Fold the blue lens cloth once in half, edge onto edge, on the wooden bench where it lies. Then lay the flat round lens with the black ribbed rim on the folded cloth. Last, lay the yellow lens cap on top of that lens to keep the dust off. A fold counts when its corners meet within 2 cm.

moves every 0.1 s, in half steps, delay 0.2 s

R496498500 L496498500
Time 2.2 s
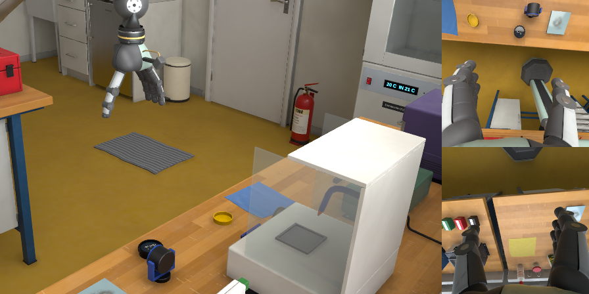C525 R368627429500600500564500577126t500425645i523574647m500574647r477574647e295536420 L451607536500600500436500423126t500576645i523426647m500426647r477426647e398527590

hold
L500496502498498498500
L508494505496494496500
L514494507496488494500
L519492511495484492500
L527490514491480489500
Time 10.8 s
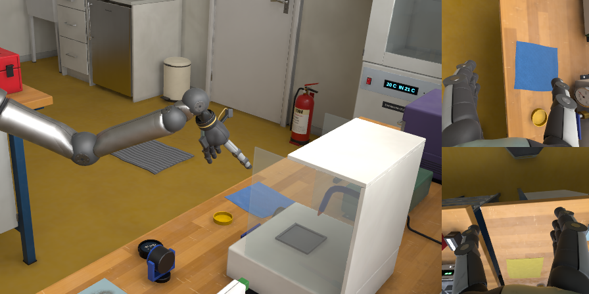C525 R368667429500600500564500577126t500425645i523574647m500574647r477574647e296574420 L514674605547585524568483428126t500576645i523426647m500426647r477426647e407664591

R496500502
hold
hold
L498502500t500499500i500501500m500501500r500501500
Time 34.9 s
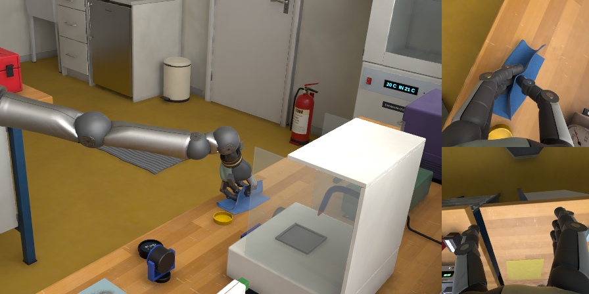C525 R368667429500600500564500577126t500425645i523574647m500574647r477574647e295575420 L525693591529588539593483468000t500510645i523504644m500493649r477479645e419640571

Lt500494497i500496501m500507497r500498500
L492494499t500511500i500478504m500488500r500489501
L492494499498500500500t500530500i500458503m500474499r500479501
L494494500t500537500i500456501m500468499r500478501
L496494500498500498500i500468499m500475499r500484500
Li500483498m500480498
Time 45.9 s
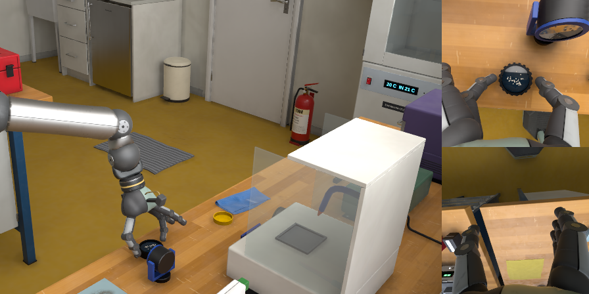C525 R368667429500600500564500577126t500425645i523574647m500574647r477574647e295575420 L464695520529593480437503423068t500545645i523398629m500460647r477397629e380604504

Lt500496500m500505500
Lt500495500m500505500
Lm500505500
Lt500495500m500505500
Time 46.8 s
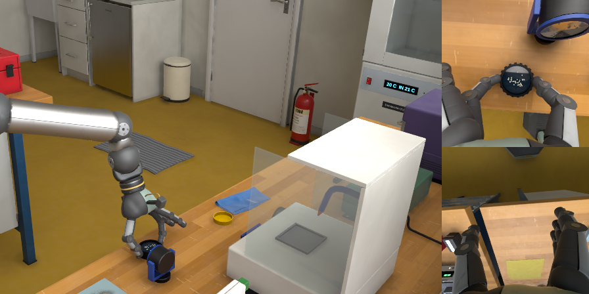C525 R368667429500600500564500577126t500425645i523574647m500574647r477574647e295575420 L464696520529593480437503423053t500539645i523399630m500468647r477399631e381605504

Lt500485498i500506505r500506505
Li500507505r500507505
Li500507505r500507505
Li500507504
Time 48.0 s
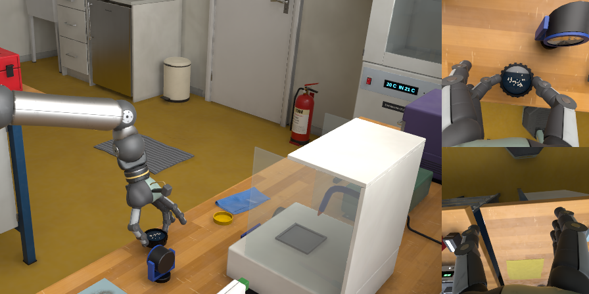C525 R368667429500600500564500577126t500425645i523574647m500574647r477574647e295575420 L468689525530593481440503420052t500538645i523419644m500468647r477417643e382602506

L566492581502476500500r500502501e562496561
L570496585500474500500r500502501
L572498587500474500500
L572498587500474500500
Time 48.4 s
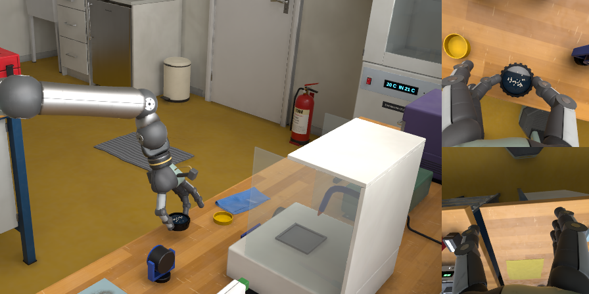C525 R368667429500600500564500577126t500425645i523574647m500574647r477574647e295575420 L482686541531594487455503411052t500538645i523423645m500468647r477420644e394600516

L572498585500474498500
L570496585502474498500
L570496583502474498500
L568498583500474496500
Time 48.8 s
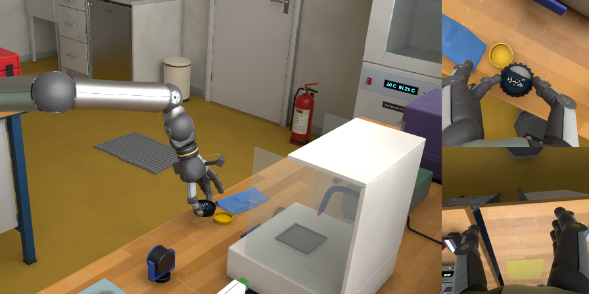C525 R368667429500600500564500577126t500425645i523574647m500574647r477574647e295575420 L499686559533594494473503404052t500538645i523423645m500468647r477422645e407602533

L566500579500474496500
L561504573500476498500
L554508562500480496500e523544624
L544514551498486496500e513554621
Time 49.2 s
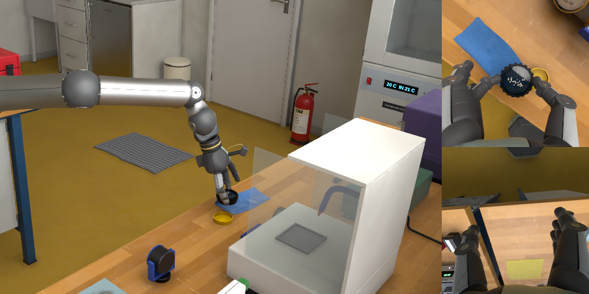C525 R368667429500600500564500577126t500425645i523574647m500574647r477574647e295575420 L514687577534594501493504400052t500538645i523423645m500468647r477422645e416607555

L531512536498490496500e505556597
L518510525500492496500e498550560
L507506509
L498506502
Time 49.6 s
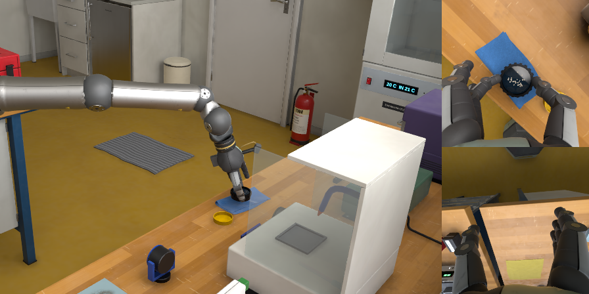C525 R368667429500600500564500577126t500425645i523574647m500574647r477574647e295576420 L524690588535594504504503400052t500538645i523423645m500468647r477422645e420617580

hold
L494498500
hold
hold
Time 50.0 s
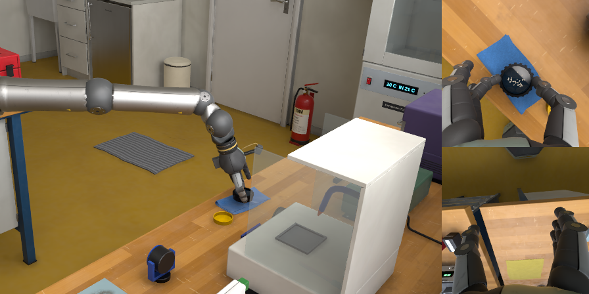C525 R368667429500600500564500577126t500425645i523574647m500574647r477574647e295575420 L525692589536593505504504400052t500538645i523423645m500468647r477422645e420621583

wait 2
L492498497500498500500
L490502497
L488504497
L488506497
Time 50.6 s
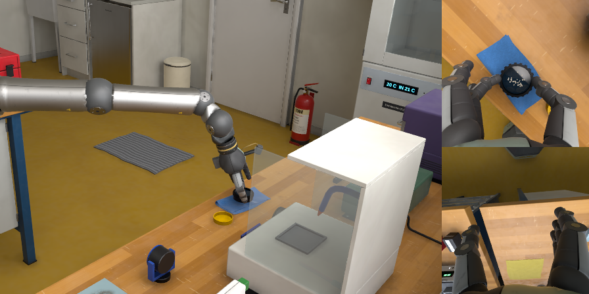C525 R368667429500600500564500577126t500425645i523574647m500574647r477574647e295575420 L525692589536593505505504400052t500538645i523423645m500468647r477422645e420621583

L490506497
L492506497
L492506499
L494506500
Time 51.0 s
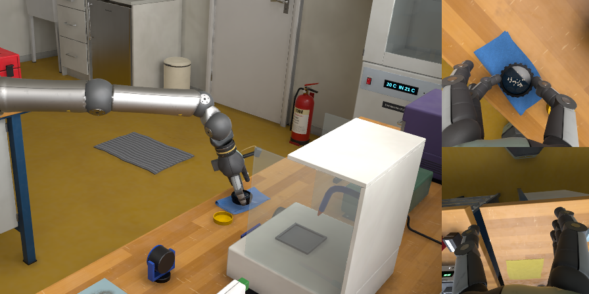C525 R368667429500600500564500577126t500425645i523574647m500574647r477574647e295575420 L524694588536593505505504400052t500538645i523423645m500468647r477422645e420621581

L494504500
L494504500
L494496500
hold
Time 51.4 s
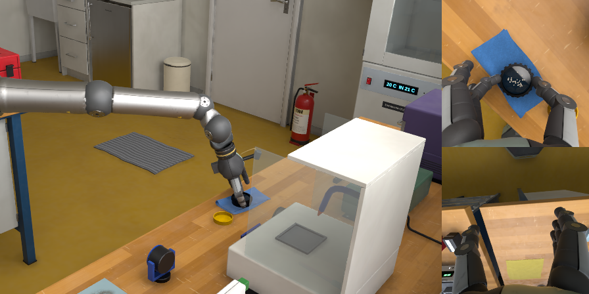C525 R368667429500600500564500577126t500425645i523574647m500574647r477574647e295575420 L524695588536593505505504400052t500538645i523423645m500468647r477422645e420622581

hold
hold
L492496499
hold
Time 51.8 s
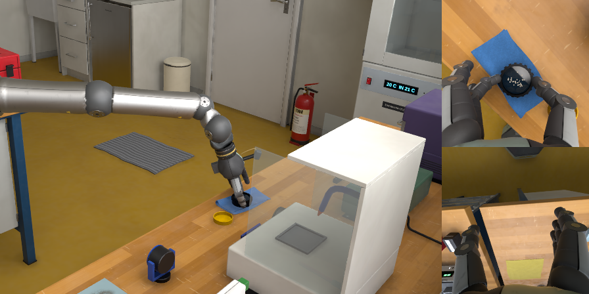C525 R368667429500600500564500577126t500425645i523574647m500574647r477574647e295575420 L524695589536593505505504400052t500538645i523423645m500468647r477422645e420622582

Lt500490498m500516496
L494498500t500496499m500506499
Lt500501500m500499500
L492498499
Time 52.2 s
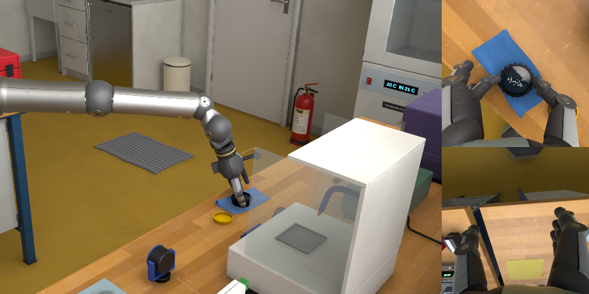C525 R368667429500600500564500577126t500425645i523574647m500574647r477574647e295575420 L524695589536593505505504400052t500538645i523423645m500468647r477422645e420622581

Lt500501500
L494490498t500501500m500499500
L494482498t500503500i500498499m500497500r500498499
L492470495500498500500t500507500i500491495m500491500r500491495
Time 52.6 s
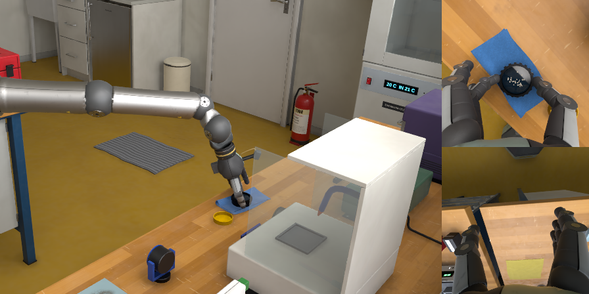C525 R368667429500600500564500577126t500425645i523574647m500574647r477574647e295575420 L524696588535593505505504400056t500540645i523423645m500466647r477422645e420622581

L487462489500494500500t500504500i500488494m500494500r500487493
L480462474500486500500t500505500i500487493m500494500r500485491
L475466462500480502500i500485491r500485490
L468474448500472502500t500501500i500487491r500488491
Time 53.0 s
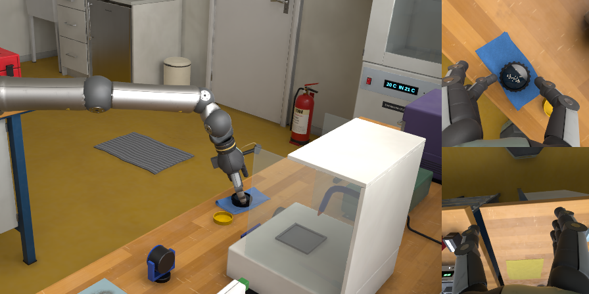C525 R368667429500600500564500577126t500425645i523574647m500574647r477574647e295575420 L523690587535593506508504400067t500544645i523414641m500460647r477413641e420618579

L462484439502464500500t500499500i500491493
L461492435502462500500t500498500i500495496r500495496
L461500435502464500500
L466508443502468500500i500496497
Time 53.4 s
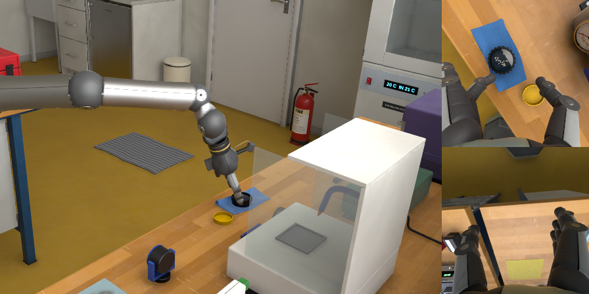C525 R368667429500600500564500577126t500425645i523574647m500574647r477574647e295575420 L517686575532594514530504405070t500546645i523400632m500458647r477400631e418609560

L471510454502472498500
L478510470502480500500i500499499
L485508481500490500500
L493504491500496500500
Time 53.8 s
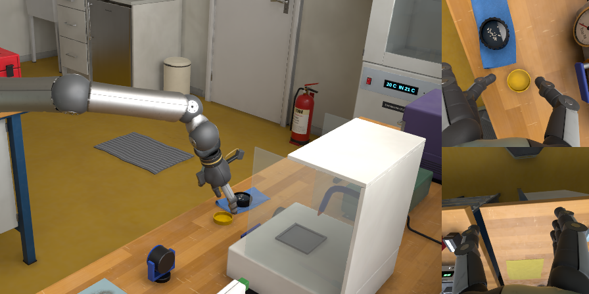C525 R368667429500600500564500577126t500425645i523574647m500574647r477574647e296575420 L511688564529593522551505414070t500545645i523398629m500458647r477397629e414607545

hold
hold
hold
hold
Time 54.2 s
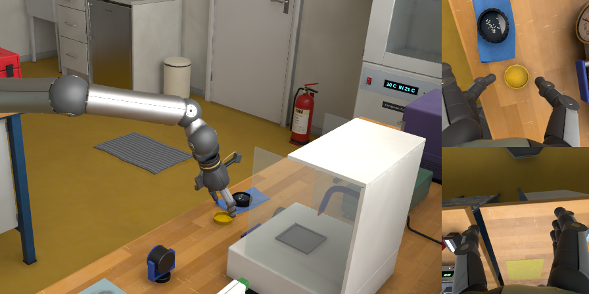C525 R368667429500600500564500577126t500425645i523574647m500574647r477574647e295575420 L510689563527593523554505416069t500545645i523398629m500458647r477397629e413607543

hold
L494496500
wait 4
L498502500
L498506500
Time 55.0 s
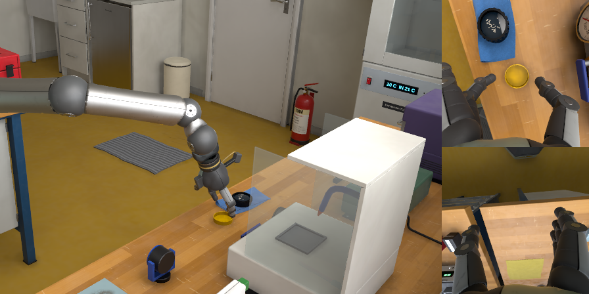C525 R368667429500600500564500577126t500425645i523574647m500574647r477574647e295575420 L509689563527593523554505416069t500545645i523398629m500458647r477397629e413607543

L498508500
L496508498
L496508500
L496508500
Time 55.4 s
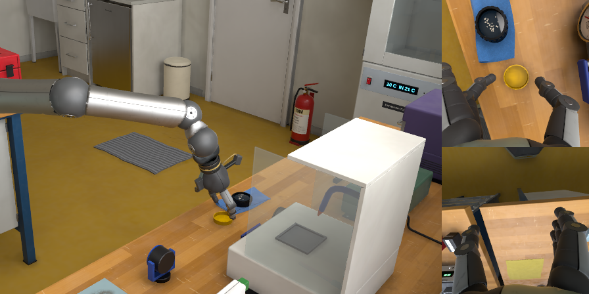C525 R368667429500600500564500577126t500425645i523574647m500574647r477574647e295575420 L510690562527593523554505416069t500545645i523398629m500458647r477397629e413608543

L498506500500500498500
L498506498
L496508498
L496508500
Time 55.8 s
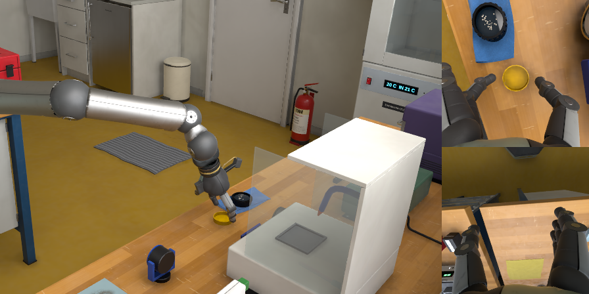C525 R368667429500600500564500577126t500425645i523574647m500574647r477574647e295575420 L510693562528593523554505416069t500545645i523398629m500458647r477398629e413610543

L496508502
L496506502
L496506500
L496506500
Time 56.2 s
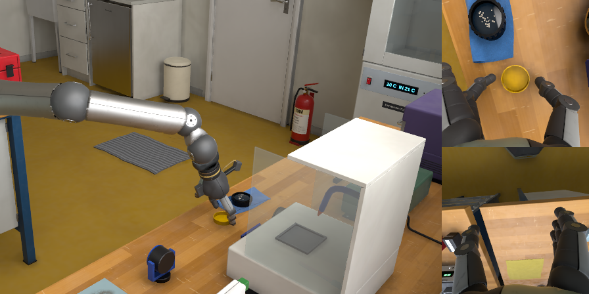C525 R368667429500600500564500577126t500425645i523574647m500574647r477574647e295575420 L510695562528593523554505416069t500545645i523398629m500458647r477397629e414611543

L496508500
L496508500
L496508500
L496496500
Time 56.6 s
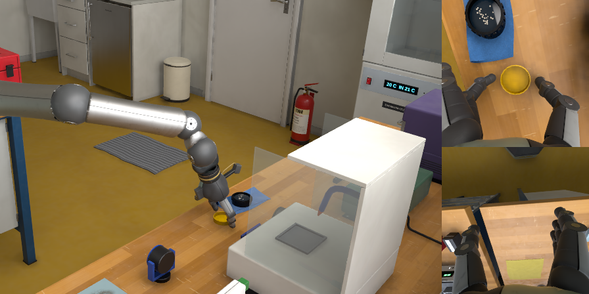C525 R368667429500600500564500577126t500425645i523574647m500574647r477574647e295575420 L510697562528593523554505416069t500545645i523398629m500458647r477398629e414612543

hold
hold
hold
hold
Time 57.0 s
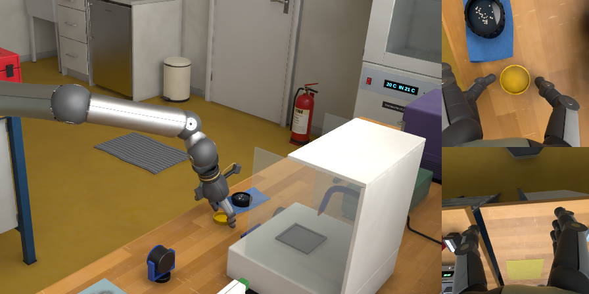C525 R368667429500600500564500577126t500425645i523574647m500574647r477574647e295575420 L510697562528593523554505416069t500544645i523398629m500458647r477398629e414612543

hold
Lt500498500m500502500
Lt500495500m500505500
hold
Lt500495500m500505500
Lt500495500m500505500
Lt500495500m500505500
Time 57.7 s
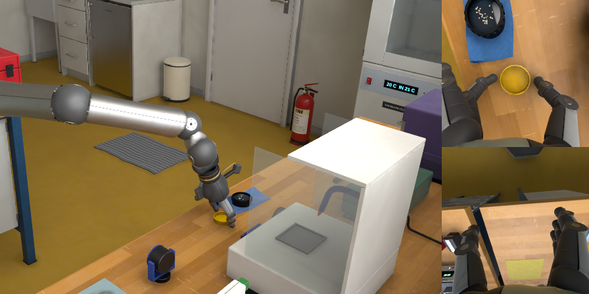C525 R368667429500600500564500577126t500425645i523574647m500574647r477574647e295575420 L510697562528593523554505416063t500542645i523398629m500461647r477398629e414612543

Lt500495500m500505500
Lt500495500m500505500
Lt500499500m500502500
Lt500496499i500502501m500507498r500501501
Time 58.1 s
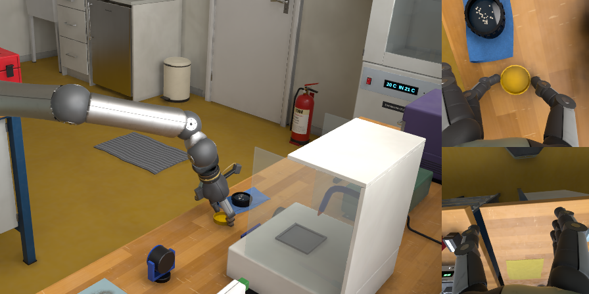C525 R368667429500600500564500577126t500425645i523574647m500574647r477574647e295575420 L510697562528593523554505416052t500536645i523398629m500466647r477398629e414612543

Lt500493498i500505504m500512497r500504503
Lt500491498i500506505m500514497r500508506
Li500506505
Lt500491499i500506505m500514498r500506505
Li500507505r500507504
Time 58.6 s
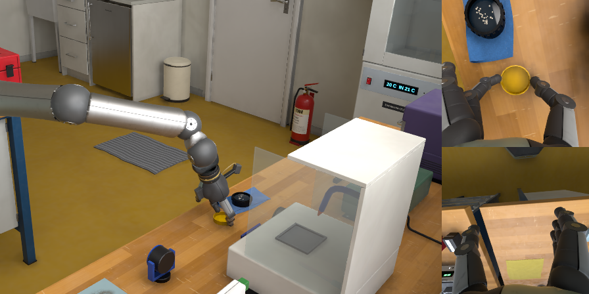C525 R368667429500600500564500577126t500425645i523574647m500574647r477574647e295575420 L510697562528593523554505416050t500535645i523402633m500468646r477403634e414612543

Li500507504r500507504
Li500507504m500513497r500507504
Li500507504r500507504
Li500507504r500506504
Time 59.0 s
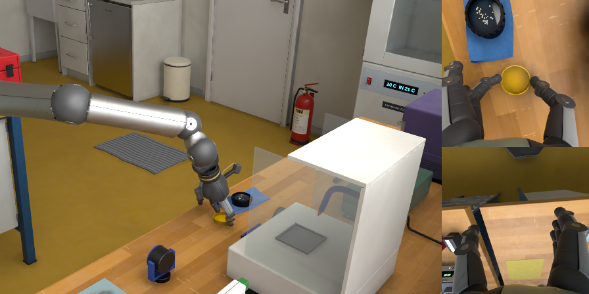C525 R368667429500600500564500577126t500425645i523574647m500574647r477574647e295575420 L510697562528593524554505416050t500535645i523411639m500468647r477411639e414612543

Li500507504r500507504
Li500506503r500507503
hold
hold
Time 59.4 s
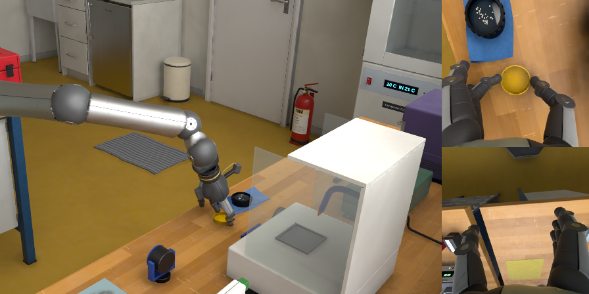C525 R368667429500600500564500577126t500425645i523574647m500574647r477574647e295575420 L510697562528593524554505416049t500535645i523418643m500468646r477418643e414612543

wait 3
L496492500
L496486500
L498476502t500490498i500502501m500513497
L499466508500502500500t500491498m500512497
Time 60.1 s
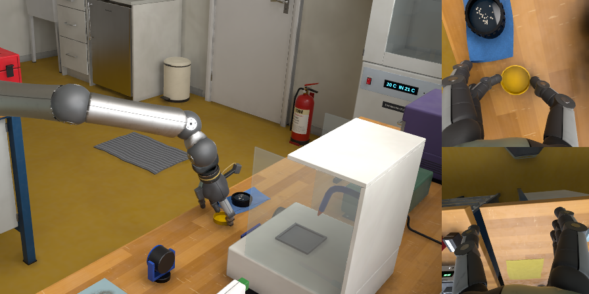C525 R368667429500600500564500577126t500425645i523574647m500574647r477574647e295575420 L510697562528593524554505416048t500535645i523421645m500469646r477423645e414612543

L503454514500504500500m500513497
L506448523500506500500
L515450537500512500500t500492499
L520462550500518502500
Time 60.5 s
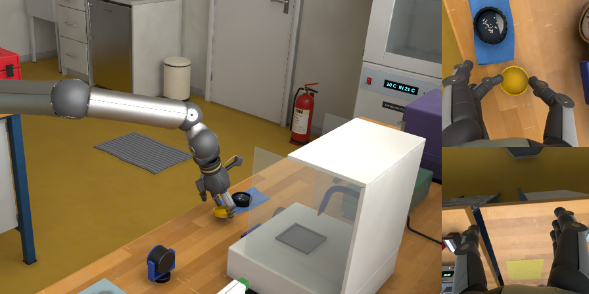C525 R368667429500600500564500577126t500425645i523574647m500574647r477574647e295575420 L511690564528593523553505415044t500532644i523422645m500471646r477423645e414609544

L529476566500522502500
L535492575500524500500
L533508571500522500500
L526514558498520500500
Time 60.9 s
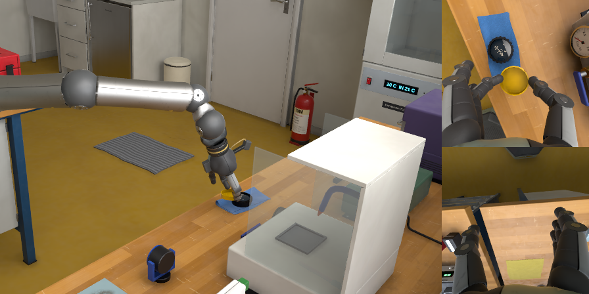C525 R368667429500600500564500577126t500425645i523574647m500574647r477574647e295575420 L516682574530593520542506409044t500532645i523422645m500471646r477423645e417607557

L517514541498514498500
L506512523500508498500
L499510508
L496506502500502498500
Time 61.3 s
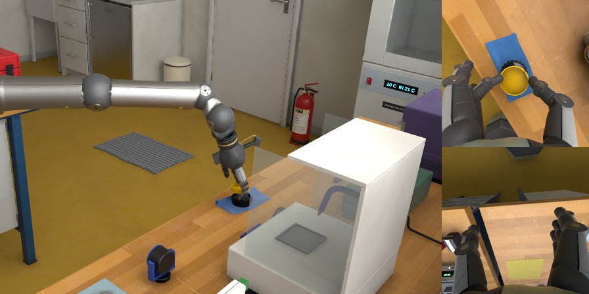C525 R368667429500600500564500577126t500425645i523574647m500574647r477574647e295575420 L523685587532594514529505404043t500532645i523422645m500471646r477423645e420616578

hold
L494500500
hold
hold
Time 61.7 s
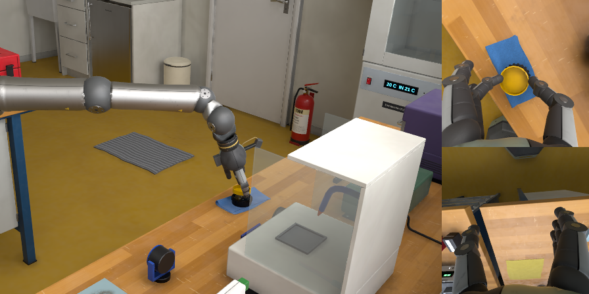C525 R368667429500600500564500577126t500425645i523574647m500574647r477574647e295575420 L524687588533593514527505404043t500532645i523422645m500471646r477423645e420618579

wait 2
L492496497
hold
L492496499
L492496499
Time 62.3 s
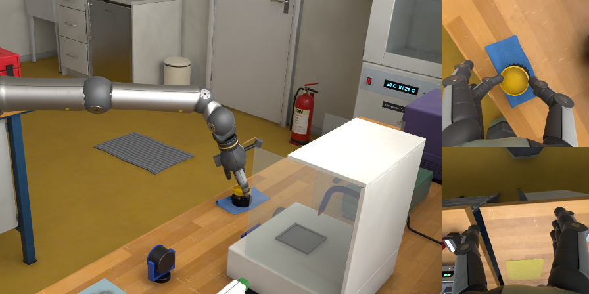C525 R368667429500600500564500577126t500425645i523574647m500574647r477574647e295575420 L524687588533593514527505404043t500532645i523422645m500471646r477423645e420618579

hold
hold
L494498500
L494502498
L496506498
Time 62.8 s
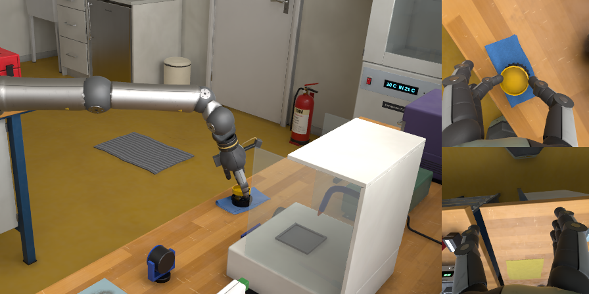C525 R368667429500600500564500577126t500425645i523574647m500574647r477574647e295575420 L524687588533593514527505404043t500532645i523422645m500471646r477423645e420618579

L496506498502500500500
L496506500
L496506498
L494506500
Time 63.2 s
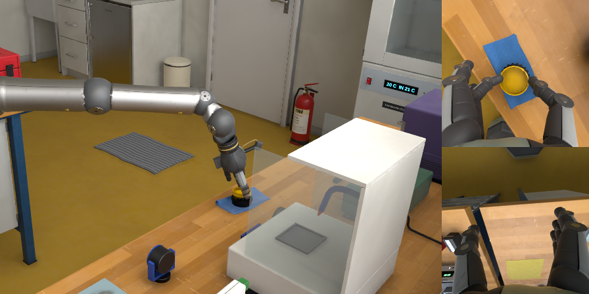C525 R368667429500600500564500577126t500425645i523574647m500574647r477574647e295575420 L524689587533593515527506404043t500532645i523422645m500471646r477423645e420619579

L494506500
L492506499
L492496499
hold
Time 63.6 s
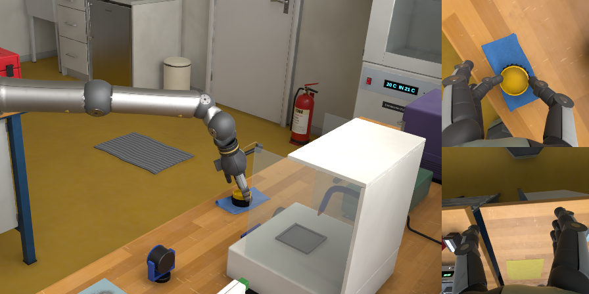C525 R368667429500600500564500577126t500425645i523574647m500574647r477574647e295575420 L525690587533593515527506404044t500532645i523422645m500471646r477423645e420621579

hold
hold
hold
hold
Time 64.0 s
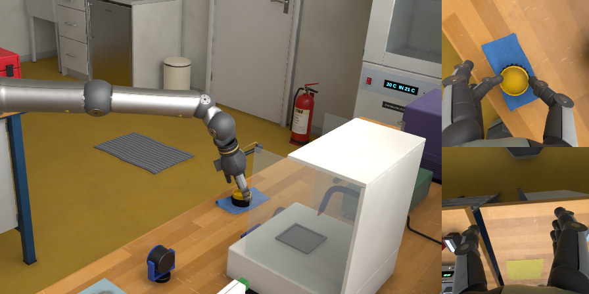C525 R368667429500600500564500577126t500425645i523574647m500574647r477574647e295575420 L525690587533593515527506404043t500532645i523422645m500471646r477423645e420620579

L494498500t500495499m500509498
Lt500499500m500502500
L494498500t500501500m500499500
hold
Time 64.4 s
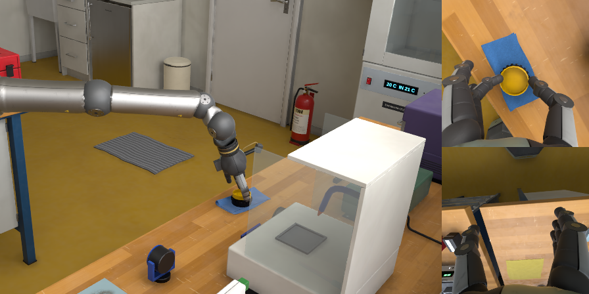C525 R368667429500600500564500577126t500425645i523574647m500574647r477574647e295575420 L525690587533593515527506404044t500532645i523422645m500471646r477423645e420620579

L494492500t500501500m500499500
L492486499t500502500m500498500e501488490
L492476499t500505500i500497499m500495500r500497499e497474484
L490468499t500508500i500488494m500492500r500489494
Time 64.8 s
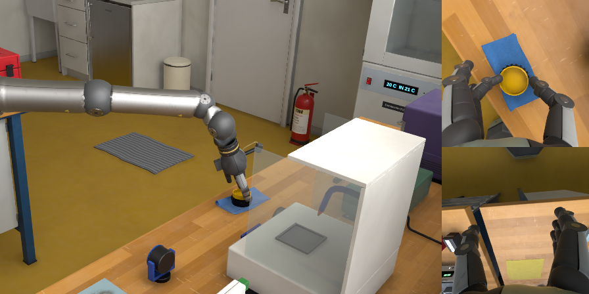C525 R368667429500600500564500577126t500425645i523574647m500574647r477574647e295575420 L525690587533593515527506404046t500533645i523422645m500470646r477423645e420620579

L484460499t500508500i500486492m500491500r500486492
L476456498i500486492r500483490
L464452495i500488492
L450452494i500489491r500492494
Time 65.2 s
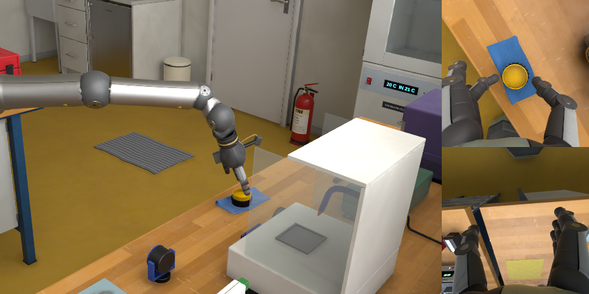C525 R368667429500600500564500577126t500425645i523574647m500574647r477574647e295575420 L523683587533593515527506404060t500540645i523412640m500462646r477412639e420613575

L436454493r500493495
L426458495
L416462498500498500500i500496496r500496497
L412468498i500496496
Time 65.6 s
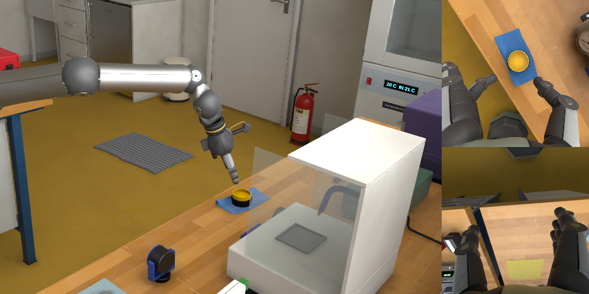C525 R368667429500600500564500577126t500425645i523574647m500574647r477574647e295575420 L513674586534593515527505404064t500542645i523402633m500460646r477400631e416600559

L420474496r500499499
L432480497
L452486499
L470490498i500496497
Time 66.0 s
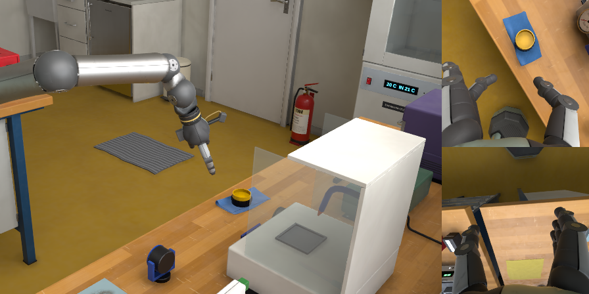C525 R368667429500600500564500577126t500425645i523574647m500574647r477574647e296575420 L496668585534593515527505404064t500542645i523403634m500460646r477398629e407592540

L484496499
hold
Li500496496
hold
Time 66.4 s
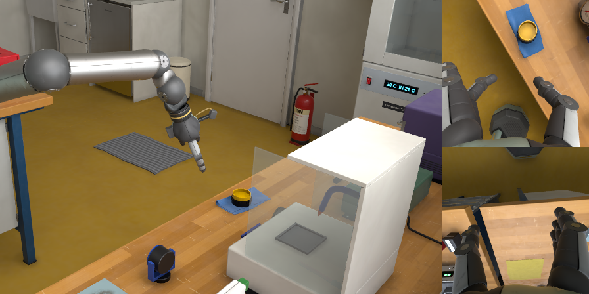C525 R368667429500600500564500577126t500425645i523574647m500574647r477574647e296575420 L490666585533593515527506404064t500542645i523401633m500460646r477397629e403590535

Li500496497
hold
L500498500
L500498502i500499499
L500498502
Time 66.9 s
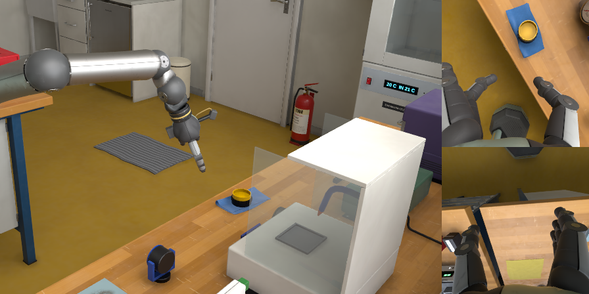C525 R368667429500600500564500577126t500425645i523574647m500574647r477574647e296575420 L490666585533593515527506404064t500542645i523398630m500460646r477397629e403590535

hold
hold
hold
hold
